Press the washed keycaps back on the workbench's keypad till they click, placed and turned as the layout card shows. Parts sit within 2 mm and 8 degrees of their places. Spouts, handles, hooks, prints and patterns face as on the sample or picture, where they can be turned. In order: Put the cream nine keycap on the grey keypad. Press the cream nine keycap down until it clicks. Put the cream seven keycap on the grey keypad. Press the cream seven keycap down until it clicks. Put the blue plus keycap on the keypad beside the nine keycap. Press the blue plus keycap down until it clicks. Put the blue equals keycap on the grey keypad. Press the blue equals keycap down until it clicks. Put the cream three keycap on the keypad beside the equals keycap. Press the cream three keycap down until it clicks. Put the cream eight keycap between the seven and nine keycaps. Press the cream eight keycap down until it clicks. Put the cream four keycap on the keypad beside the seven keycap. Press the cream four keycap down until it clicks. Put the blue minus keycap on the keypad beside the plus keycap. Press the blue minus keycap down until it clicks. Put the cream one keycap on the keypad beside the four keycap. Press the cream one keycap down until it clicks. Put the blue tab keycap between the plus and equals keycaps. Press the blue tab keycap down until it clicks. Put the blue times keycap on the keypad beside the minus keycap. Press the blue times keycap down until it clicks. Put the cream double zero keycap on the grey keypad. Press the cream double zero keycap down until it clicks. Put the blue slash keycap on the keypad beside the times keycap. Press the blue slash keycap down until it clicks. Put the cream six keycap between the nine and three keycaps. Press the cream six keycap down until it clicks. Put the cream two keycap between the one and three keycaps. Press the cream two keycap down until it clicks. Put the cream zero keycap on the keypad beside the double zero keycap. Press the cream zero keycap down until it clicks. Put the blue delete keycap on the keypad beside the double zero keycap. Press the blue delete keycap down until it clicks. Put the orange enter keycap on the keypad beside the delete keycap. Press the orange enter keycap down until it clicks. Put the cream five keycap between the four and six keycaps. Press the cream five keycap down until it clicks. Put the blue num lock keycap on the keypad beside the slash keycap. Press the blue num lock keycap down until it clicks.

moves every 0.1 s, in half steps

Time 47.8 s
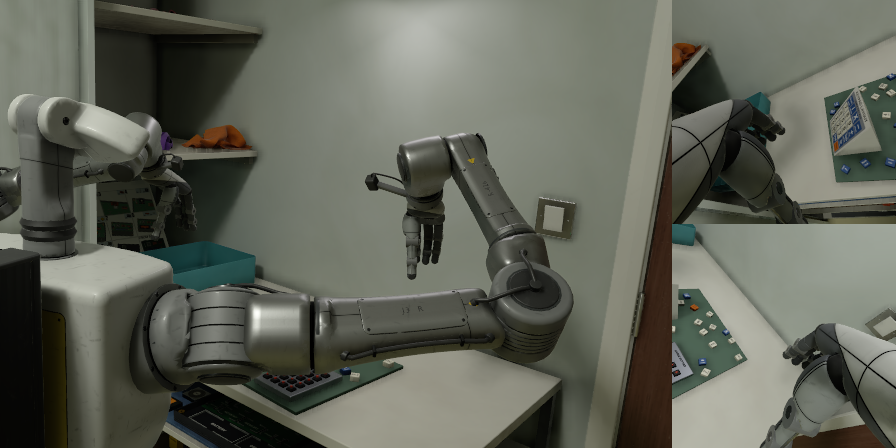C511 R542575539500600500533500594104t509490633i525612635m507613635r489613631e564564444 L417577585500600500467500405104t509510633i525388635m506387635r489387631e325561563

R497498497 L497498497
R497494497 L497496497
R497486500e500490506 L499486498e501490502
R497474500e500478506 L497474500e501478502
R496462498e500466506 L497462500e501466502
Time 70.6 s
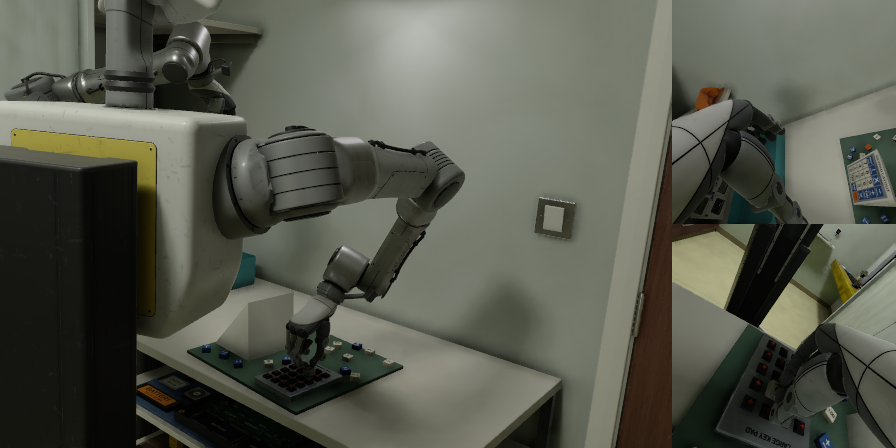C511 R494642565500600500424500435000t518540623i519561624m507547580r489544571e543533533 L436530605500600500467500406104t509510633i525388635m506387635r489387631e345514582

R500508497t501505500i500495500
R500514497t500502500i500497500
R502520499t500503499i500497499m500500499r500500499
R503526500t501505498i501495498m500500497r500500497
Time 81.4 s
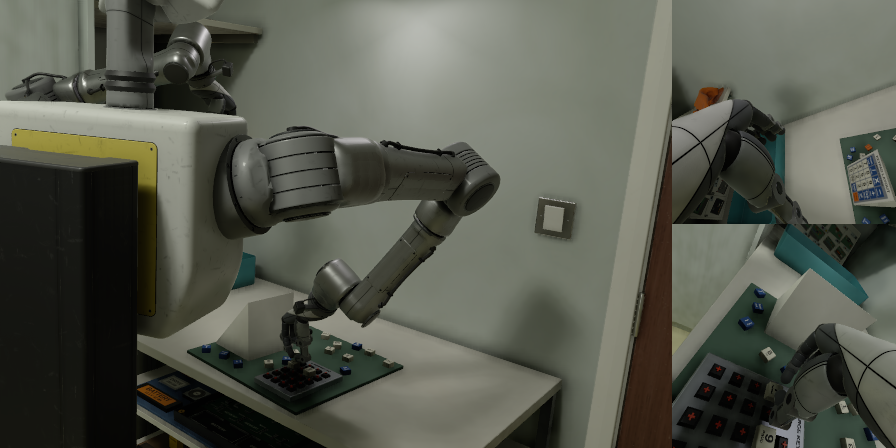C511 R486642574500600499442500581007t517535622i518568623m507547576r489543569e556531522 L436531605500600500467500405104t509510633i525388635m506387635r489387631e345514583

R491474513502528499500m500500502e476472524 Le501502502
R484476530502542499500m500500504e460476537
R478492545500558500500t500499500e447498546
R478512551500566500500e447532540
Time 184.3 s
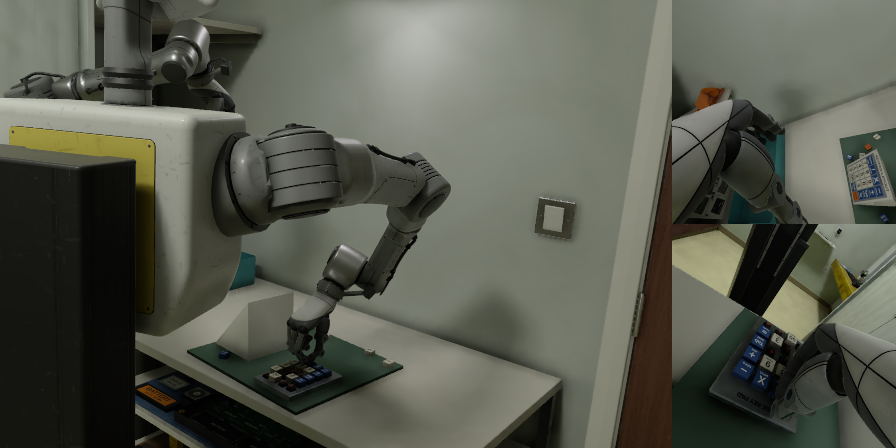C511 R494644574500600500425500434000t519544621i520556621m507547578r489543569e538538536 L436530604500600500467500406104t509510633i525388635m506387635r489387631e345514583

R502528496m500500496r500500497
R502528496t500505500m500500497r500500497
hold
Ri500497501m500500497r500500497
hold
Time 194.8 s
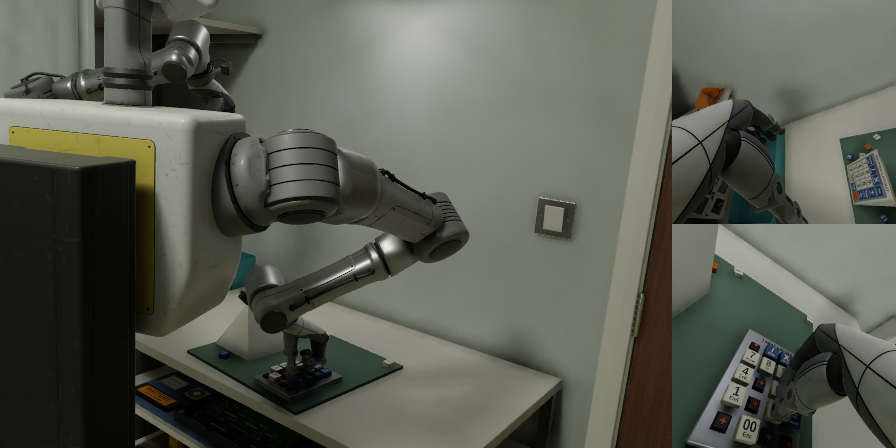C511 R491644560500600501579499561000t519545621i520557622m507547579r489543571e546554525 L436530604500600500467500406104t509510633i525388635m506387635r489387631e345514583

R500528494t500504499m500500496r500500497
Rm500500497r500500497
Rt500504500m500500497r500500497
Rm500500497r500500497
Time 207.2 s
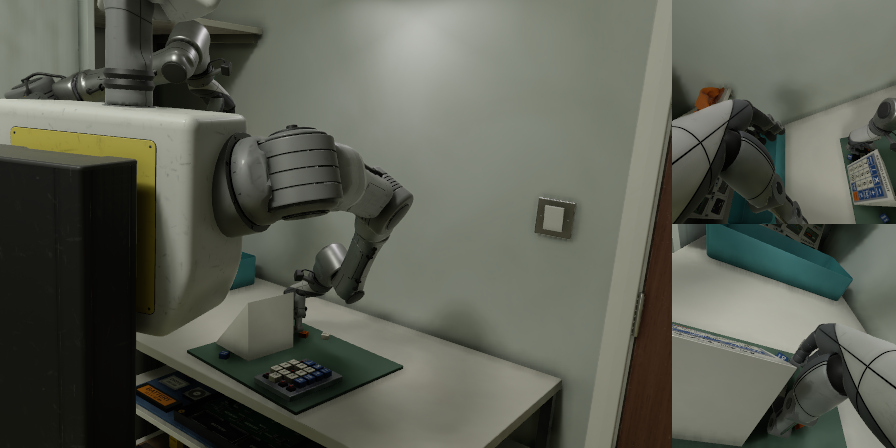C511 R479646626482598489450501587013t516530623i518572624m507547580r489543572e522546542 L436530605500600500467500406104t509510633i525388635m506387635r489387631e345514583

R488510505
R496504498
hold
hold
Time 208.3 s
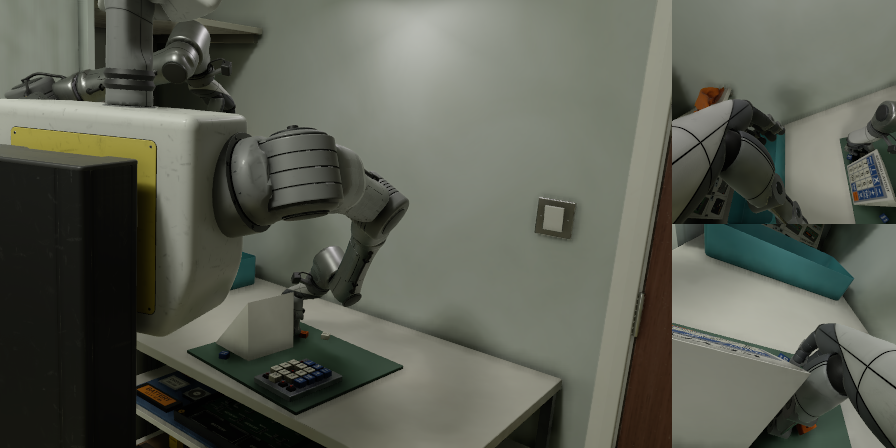C511 R478648627482598490451500587013t516530623i518572624m507547580r489543572e521549542 L436530605500600500467500405104t509510633i525388635m506387635r489387631e345514583

R500504494t500504499i500496499m500500499r500500499
Rt500502500i500498500m500501500r500501500
Rt501504500i501496500r500501500
Rt501505500i501495500m500500501r500500501
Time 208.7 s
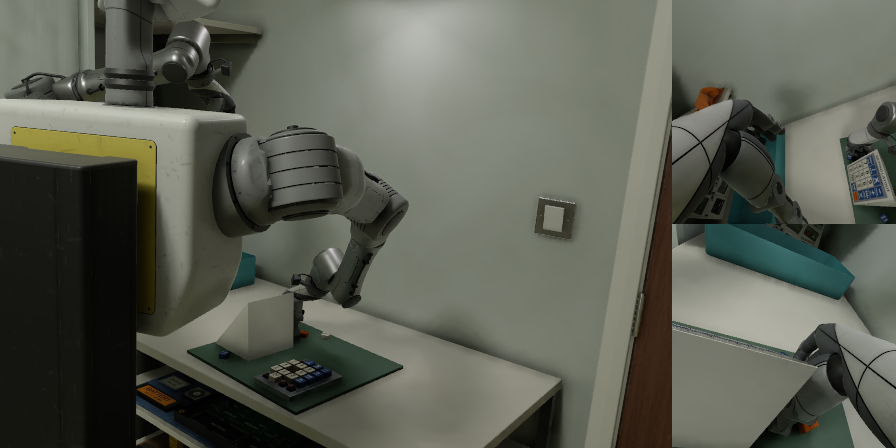C511 R478648627482598490451500587010t517533622i518570624m507547579r489544571e520549542 L436530605500600500467500406104t509510633i525388635m506387635r489387631e345514583

Rt501505500m500500501
Rt501505500i500495500
Rt500501500i499500500r500500499
Rt500503499i500497499m500500499r500500498
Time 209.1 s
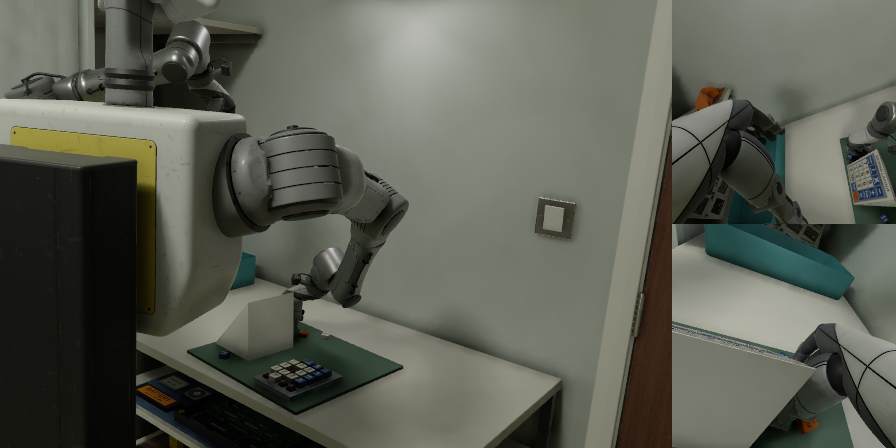C511 R478648627482598490451500587004t517537623i518566624m507547580r489543572e520549542 L436530605500600500467500406104t509510633i525388635m506387635r489387631e345514583

Rt500505498i501495498m500500496r500500497
Rt500505498r500500497
Rt501506498i501494498m500500497r500500497
R503488495500498500500m500500497r500500497
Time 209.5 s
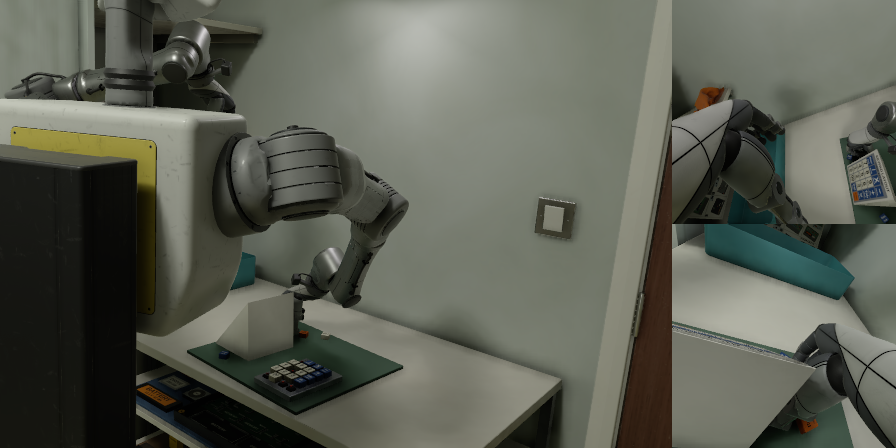C511 R478648627482598490451500587004t517537623i519566624m507547576r489544568e520549542 L436530605500600500467500406104t509510633i525388635m506387635r489387631e345514583

R509476492500492500500m500500497r500500497
R522466483500480500500
R538462470500470500500m500500497r500501497
R557460456500458500500
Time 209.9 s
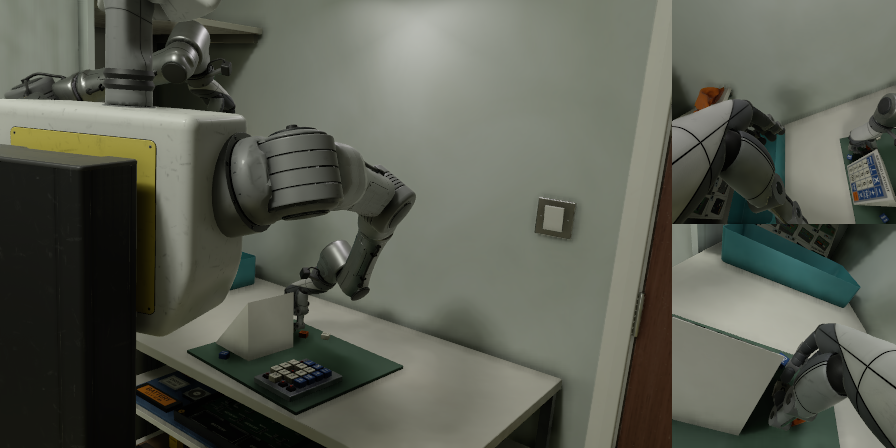C511 R482643624484598488440500580004t517537623i519566624m507547573r489544565e525545541 L436530605500600500467500406104t509510633i525388635m506387635r489387631e345514583

R571462444500450500500e544494483
R576468429498442501500t500506498m500501498r500501498e546502476
R574474417498440501500e546504476
R565480407497438500500e540496479
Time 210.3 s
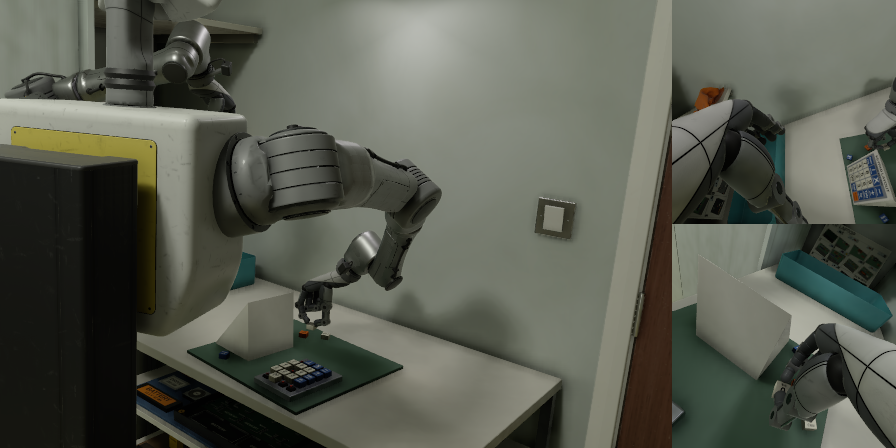C511 R496636611489598484415500552004t517537623i518566624m507548570r489545562e536541537 L436530605500600500467500406104t509510633i525388635m506387635r489387631e345514583

R550484399497438500500e534484481
R531488392497438500500
R508494387497438500500e525484486
R481500389497438500500e513488491
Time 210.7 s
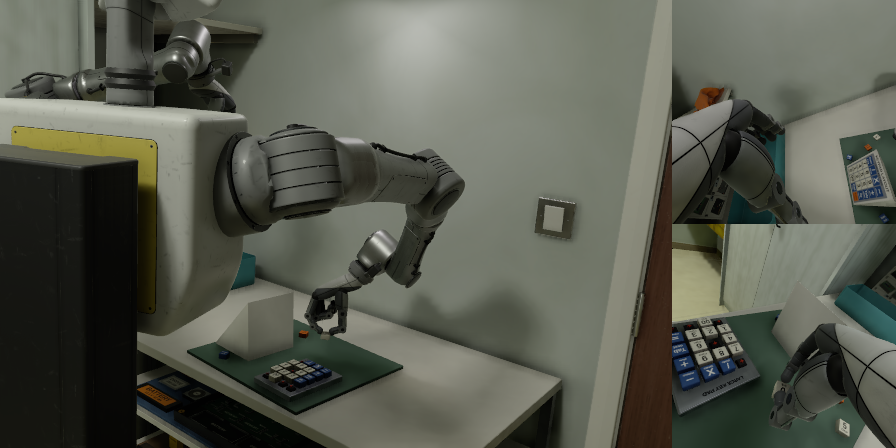C511 R503634590498598481401500512004t517537623i518566624m507548570r489545562e544535532 L436530605500600500467500406104t509510633i525388635m506387635r489387631e345514583

R459502395497438500500e497488503
R439502405497438500500
R424506412497440500500
R416510424497442500500
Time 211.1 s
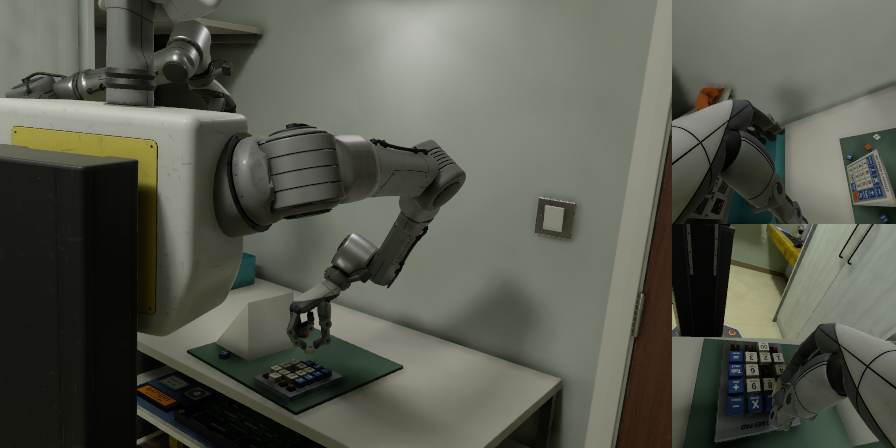C511 R492635571506598481405500470004t517537623i518566624m507548570r489545562e542532534 L436530605500600500467500406104t509510633i525388635m506387635r489387631e345514583

R414510434497444500500
R423512448497450500500
R436512460498460501500
R455512473500474500500
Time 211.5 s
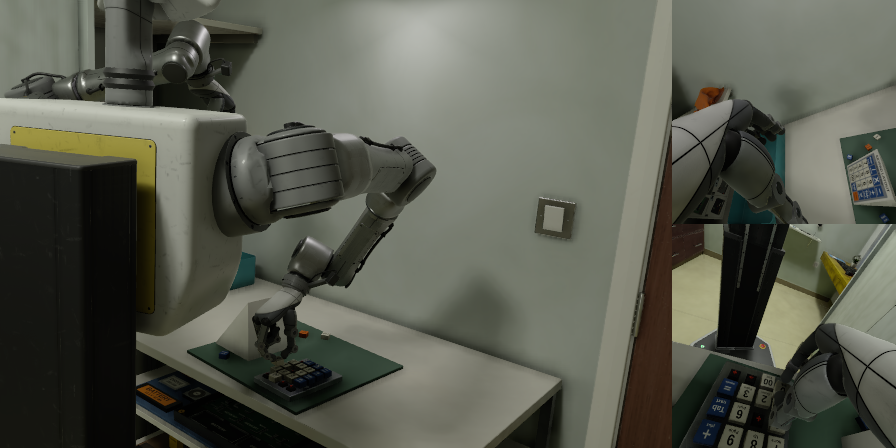C511 R478638562512598483419500442004t517537623i518566624m507548570r489545562e530532541 L436530605500600500467500406104t509510633i525388635m506387635r489387631e345514583

R472510482500484500500
R487506491500492500500
hold
hold
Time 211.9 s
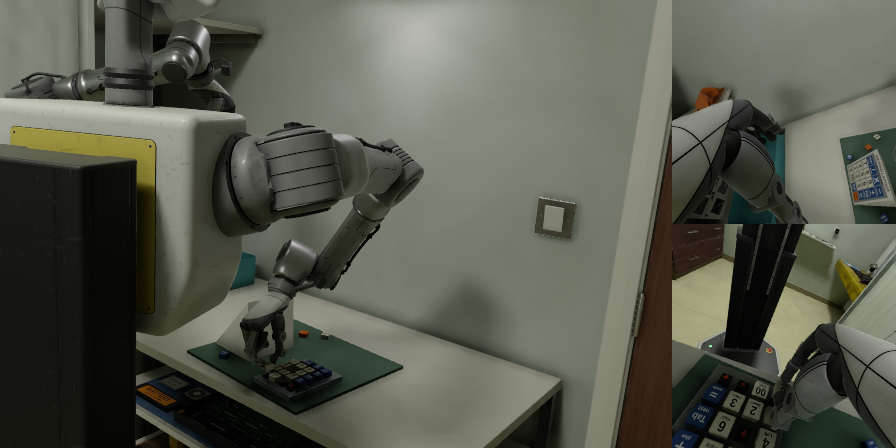C511 R473640559514598485425500433004t517537623i518566624m507548570r489545562e526533543 L436530605500600500467500406104t509510633i525388635m506387635r489387631e345514583

hold
hold
hold
R502498499
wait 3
R503506500500504500500t500506498
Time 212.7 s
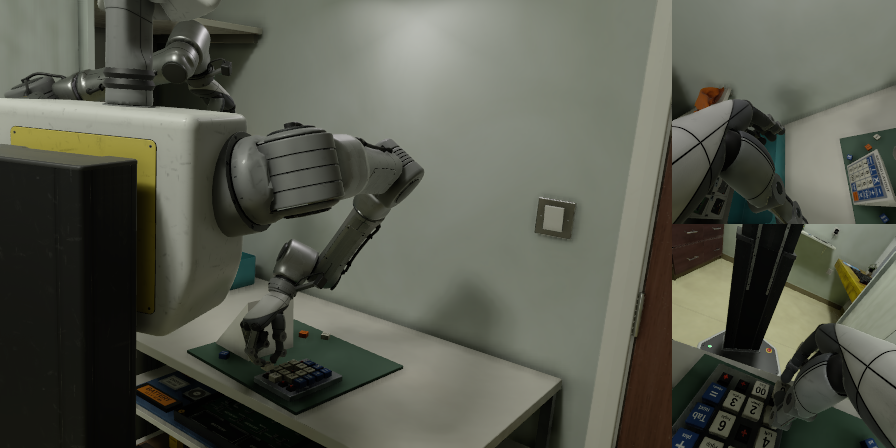C511 R473640559514598485425500434004t517537623i518566624m507548570r489545562e526533542 L436530605500600500467500406104t509510633i525388635m506387635r489387631e345514583

R504512502500510500500t500506498
R503516500t500506498
R502512499t500506498
R500508497t500505498
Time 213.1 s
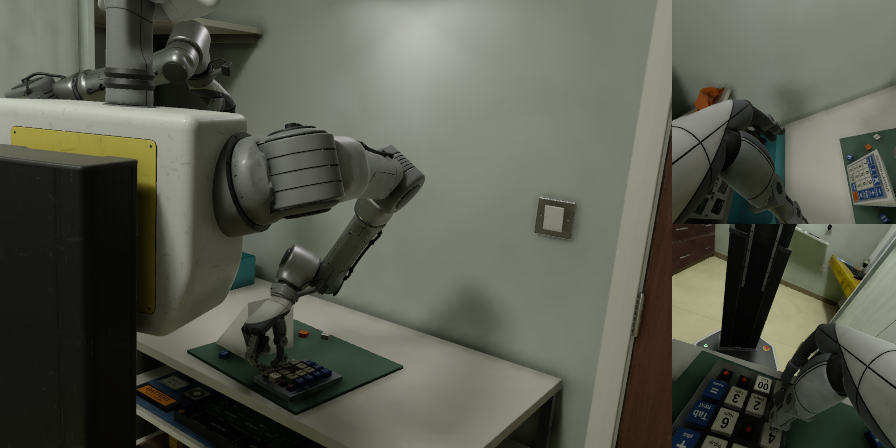C511 R473643560513598484422500437004t517537623i518566624m507548570r489545562e527536542 L436530605500600500467500406104t509510633i525388635m506387635r489387631e345514583

R500504497t500504499i501496498
R500502497t500501499i500499499
Rt500499500i500501500
hold
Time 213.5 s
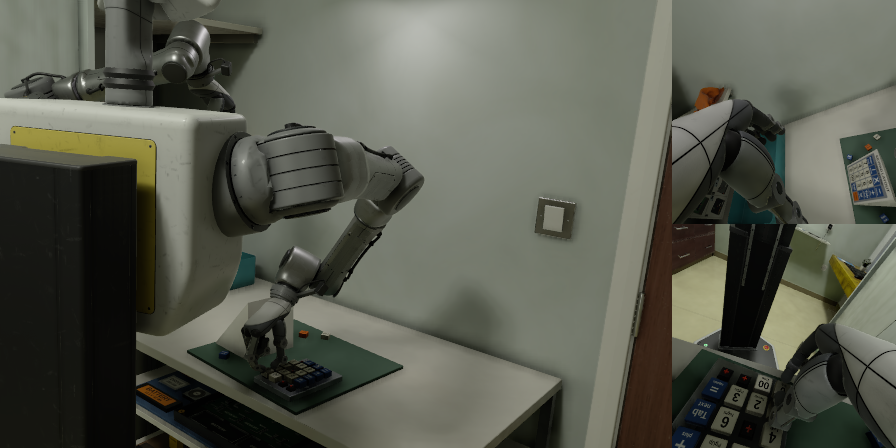C511 R473643560513598484422500437005t517536622i519567624m507548570r489545562e527537542 L436530605500600500467500406104t509510633i525388635m506387635r489387631e345514583

Rt500499500i500501500
Rt499496500i499504500m500499504r500499503
Ri499502500m500500506r500499506
Rm500500507r500499506
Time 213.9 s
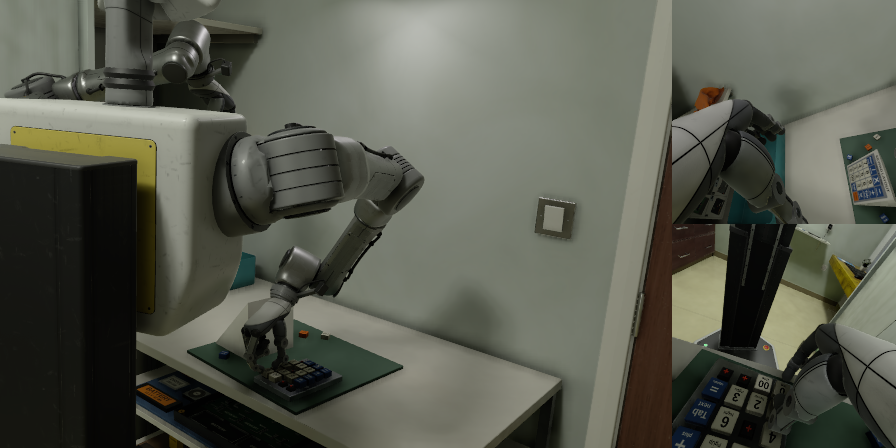C511 R473643560513598484422500437009t517533622i518570624m507547574r489544566e527537542 L436530605500600500467500406104t509510633i525388635m506387635r489387631e345514583

Rm500500506r500499506
Rm500499504
R500496497m500500502
R500492497m500500501r500500501
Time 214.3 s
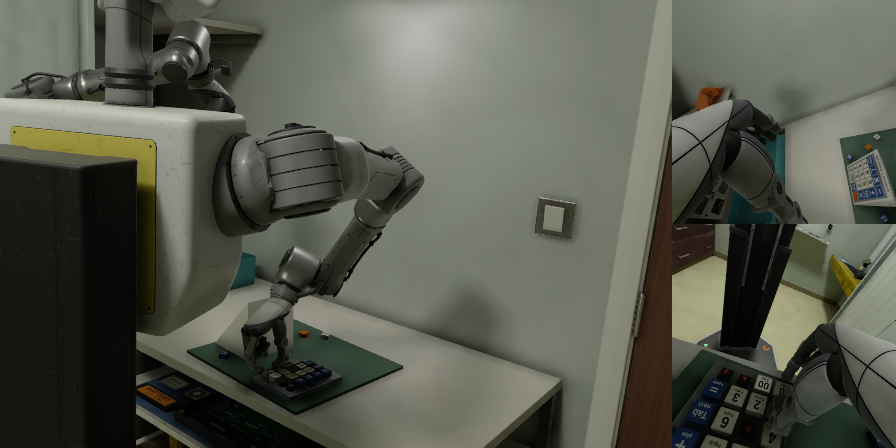C511 R473643560513598484422500437010t517532622i518570624m507547579r489543571e527536542 L436530605500600500467500406104t509510633i525388635m506387635r489387631e345514583

R500490497501500502500t500502500i500498500m500500501r500500501
R497492500508500506500t501505500i501494500
R496494501513500512500t501505500
R499498498515500514500t501505500i501494500
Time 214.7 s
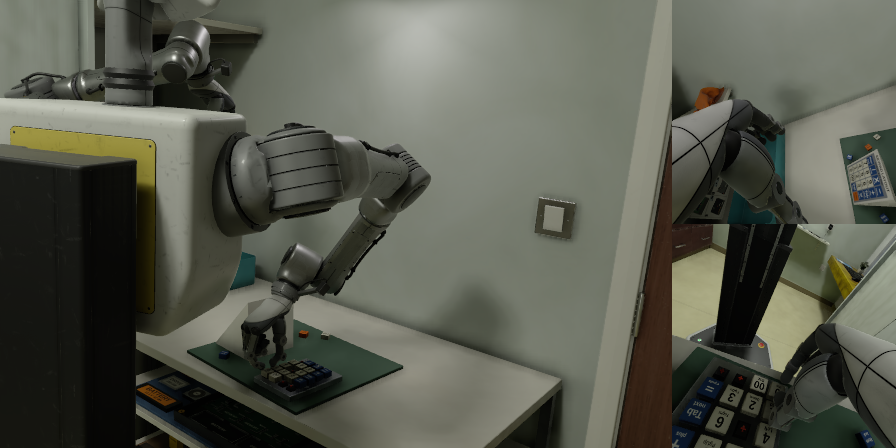C511 R472642560509599489422500437004t517536622i519565624m507547580r489543571e529535541 L436530605500600500467500406104t509510633i525388635m506387635r489387631e345514583

R502500496515500511500t501505500i501494500
R505502496515500511500t501505500i501494500
R502502496513500512500t501505500i500494500
R502508496t501505500i500495499
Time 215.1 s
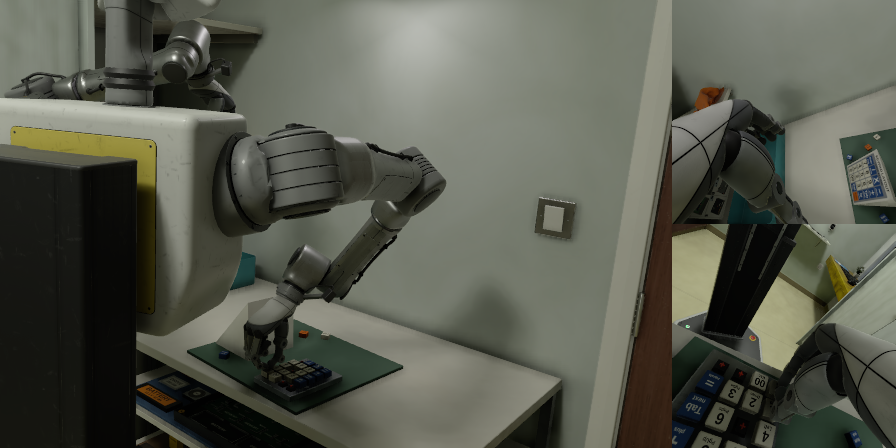C511 R472643561500600499423500437000t518543623i519558624m507547580r489543571e536536537 L436530605500600500467500406104t509510633i525388635m506387635r489387631e345514583

R502514496t500502499i500497498
R502518499t501505498i501495498m500500498r500500497
R503524500m500500497
R504526499m500500496r500500497
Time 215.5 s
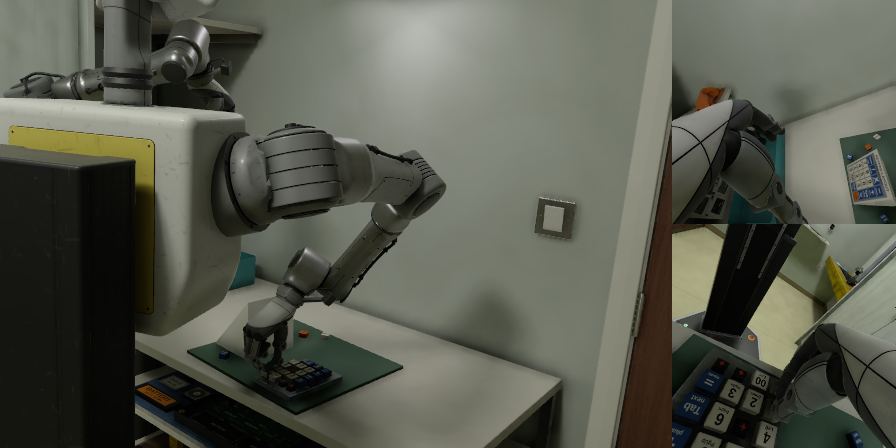C511 R472644561500600499422500437000t519544620i520555621m507547578r489543569e536537537 L436530604500600500467500406104t509510633i525388635m506387635r489387631e345514583

R504528499i500497500m500500497r500500497
R503528497m500500497r500500497
Rm500500497r500500497
Rt500505501m500500497r500501497
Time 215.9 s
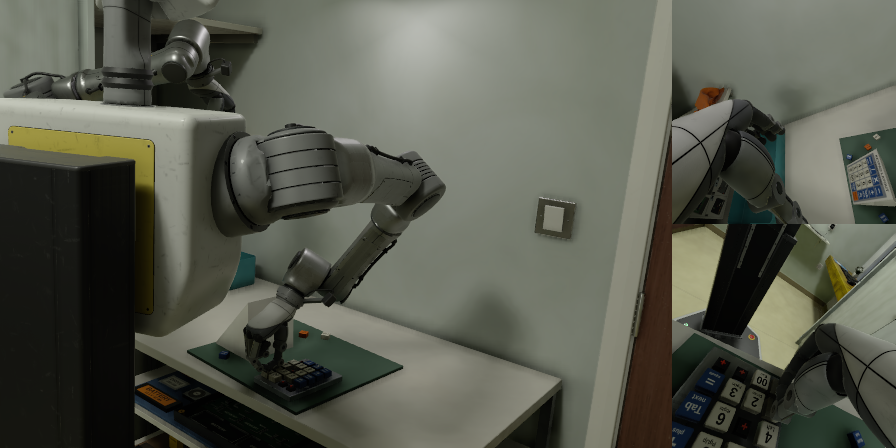C511 R472644560500600499422500437000t519543620i520554620m507547574r489544565e536538537 L436530604500600500467500406104t509510633i525388635m506387635r489387631e345515583

Rt500505501m500500497
R503522497t500505500r500501498
R503504497t499501501i499502502m500500501r500500501
R504484499501502502500t498492502i498511503m500499504r500499505
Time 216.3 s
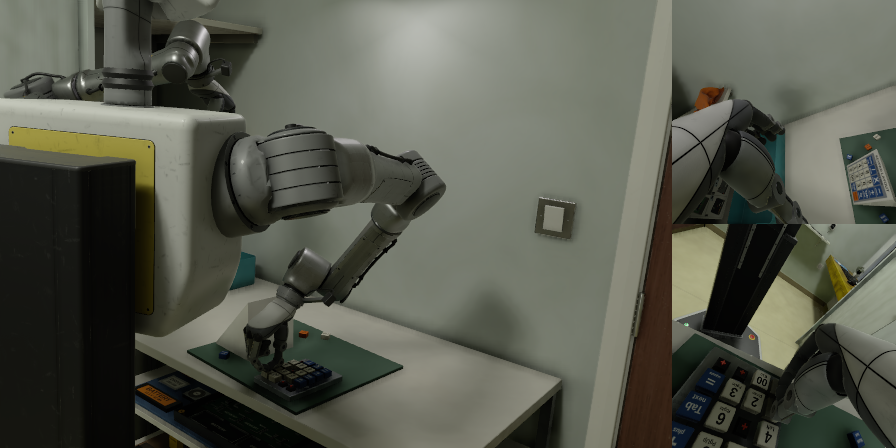C511 R472644561500600500422500437000t519543621i520555621m507547572r489544564e536538537 L436531605500600500467500406104t509510633i525388635m506387635r489387631e345515583

R510478502501506502500t498487502i498517503m499500508r500499506
R517476507500512500500t498488501r500499506
R529482515500524500500
R542486524500538500500r500500502
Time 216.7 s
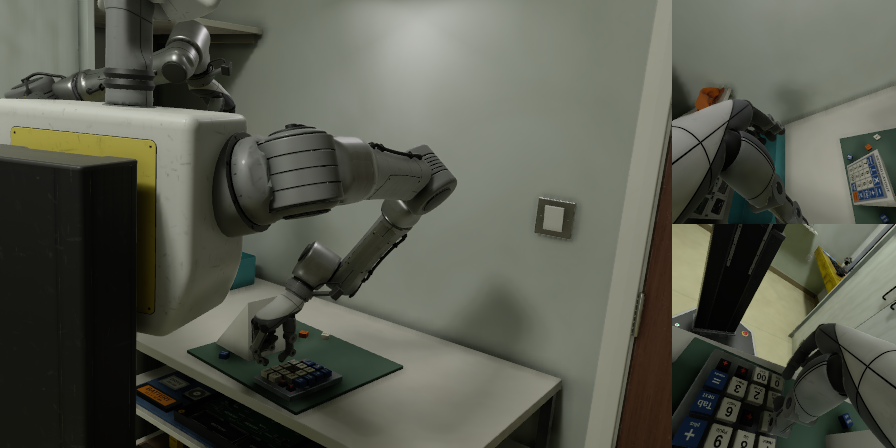C511 R477640563500600500415500447013t516530622i518571624m506547580r489543571e540534535 L436530605500600500467500406104t509510633i525388635m506387635r489387631e345514583

R555490539500554500500m500500501
R563492551500564500500
R568492563501572502500
R564494569503576500500
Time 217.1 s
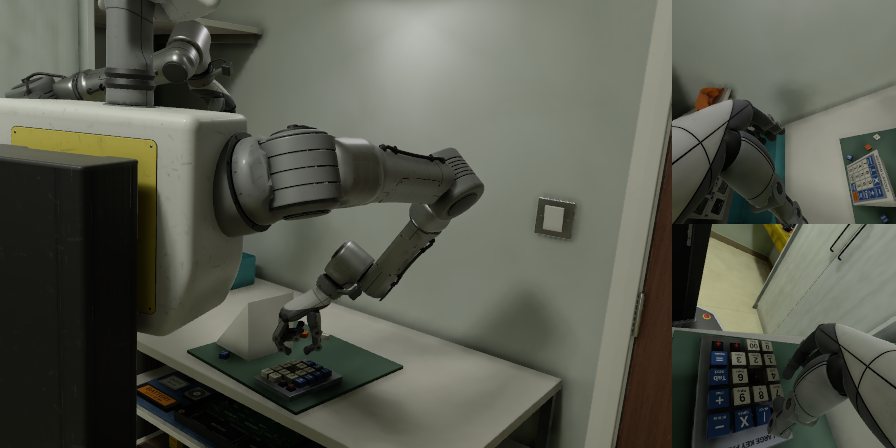C511 R488639573500600499401500483013t516530622i518572624m506547580r489543571e551534527 L436530605500600500467500406104t509510633i525388635m506387635r489387631e345514583

R557494578502578499500
R546496584502578499500
R533496590502580499500
R520498594503580500500
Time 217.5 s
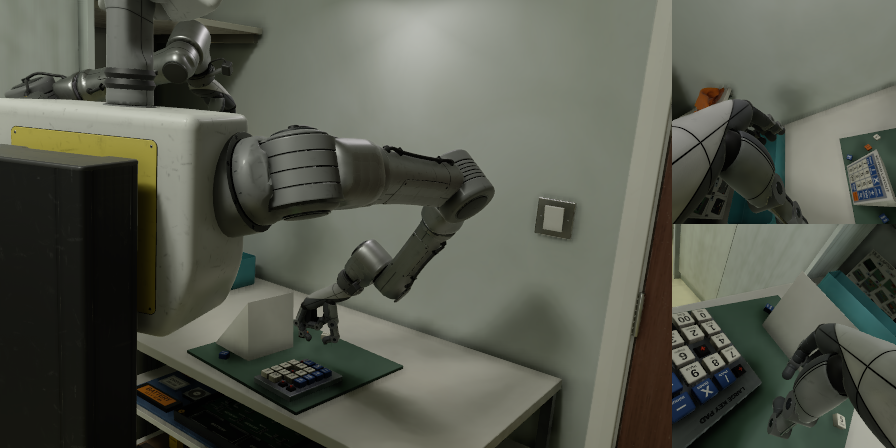C511 R498638592500600499410501544013t516530622i518572624m506547580r489543571e554535524 L436530605500600500467500405104t509510633i525388635m506387635r489387631e345514583

R503500595503578500500
R487502595502574499500
R466504595502560499500
R449504594503542497500
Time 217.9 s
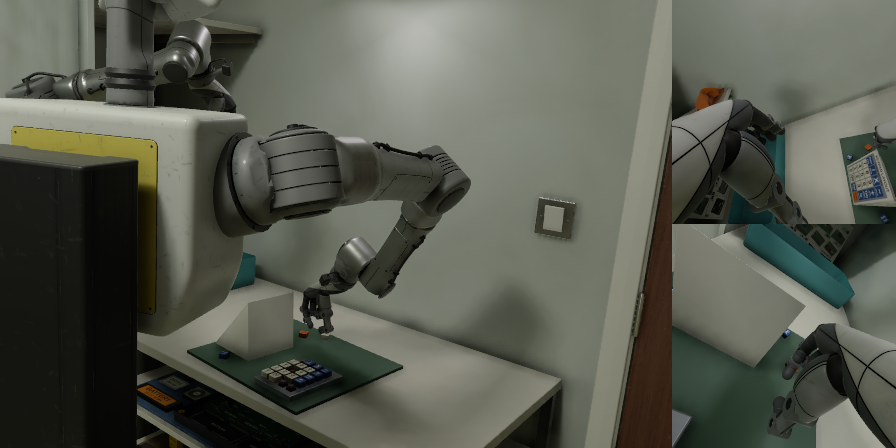C511 R496639612499600498440501580013t516530622i518572624m506547580r489543571e545534531 L436530605500600500467500405104t509510633i525388635m506387635r489387631e345514583

R434508589503522497500
R423510582
R417514569
R419514559
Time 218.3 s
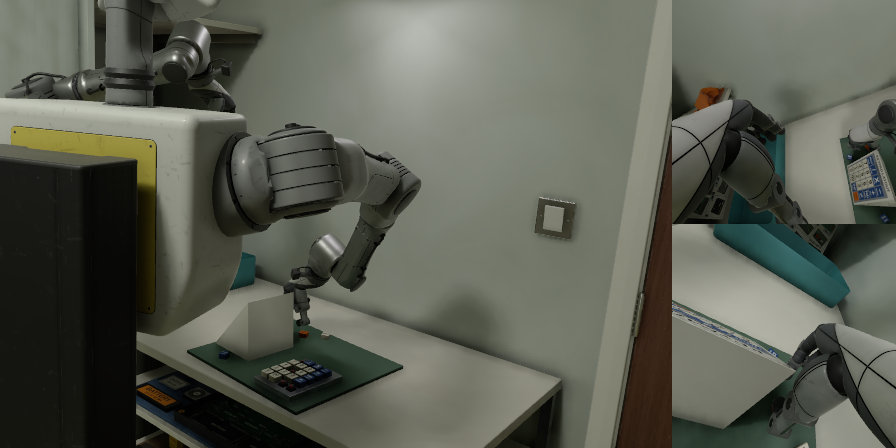C511 R481642628500600499445501584013t516530622i518572624m506547580r489543571e525539542 L436530605500600500467500405104t509510633i525388635m506387635r489387631e345514583

R426516546
R438518532
R458520518503500500500
R475518508
